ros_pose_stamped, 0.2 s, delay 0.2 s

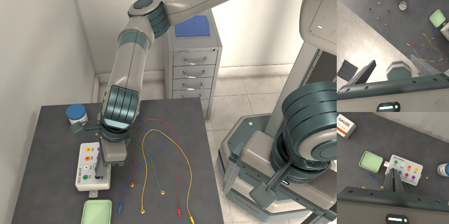R 789 -355 66, 28 -20 -94, -59 -81 0, 4. L 720 35 267, 0 0 -100, 0 -100 0, 128. Camera 976 16 784, -50 -38 -78, -60 80 0
right_pose: {position: {x: 0.7892, y: -0.3555, z: 0.0662}, orientation: {x: 0.936, y: -0.307, z: 0.165, w: 0.052}}
right_gripper: {position: 0.0043}
left_pose: {position: {x: 0.7196, y: 0.0346, z: 0.2674}, orientation: {x: -1.000, y: 0.000, z: 0.001, w: 0.001}}
left_gripper: {position: 0.1280}

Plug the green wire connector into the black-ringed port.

right_pose: {position: {x: 0.7889, y: -0.3557, z: 0.0547}, orientation: {x: 0.936, y: -0.307, z: 0.166, w: 0.052}}
right_gripper: {position: 0.0000}
left_pose: {position: {x: 0.7195, y: 0.0347, z: 0.2676}, orientation: {x: -1.000, y: 0.000, z: 0.000, w: 0.001}}
